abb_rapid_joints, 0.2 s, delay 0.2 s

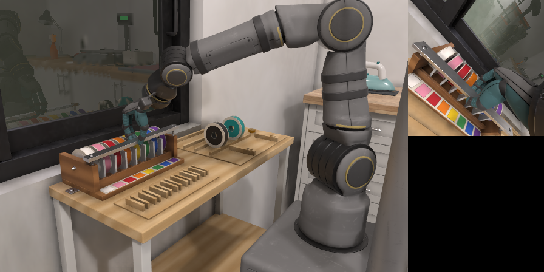R joints -55 0 -28 112 -36 35 50, 484 153 77, 9 -4 -99, 100 -2 9, 14, tips 12 25 104, 17 51 105, 3 52 105. Torso joints 424. Base. Camera -76 667 322, 55 -78 -30, -81 -58 2
MoveAbsJ [-54.6,0.3,-28.4,111.5,-35.7,35.4,50.3], vmax, fine, tool0;
g_MoveTo 14.3;
Set_thumb [11.9,24.9,104.1];
Set_index [16.8,51.5,105.1];
Set_middle [3.3,52.0,105.4];
Set_torso [423.7];
Set_base [0.0,0.0,0.0];

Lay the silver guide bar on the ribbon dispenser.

MoveAbsJ [-54.3,0.4,-28.6,112.1,-34.6,34.0,49.9], vmax, fine, tool0;
g_MoveTo 0.0;
Set_thumb [15.1,48.1,95.0];
Set_index [17.4,36.6,99.3];
Set_middle [3.8,42.3,100.9];
Set_base [-0.1,-0.1,0.0];
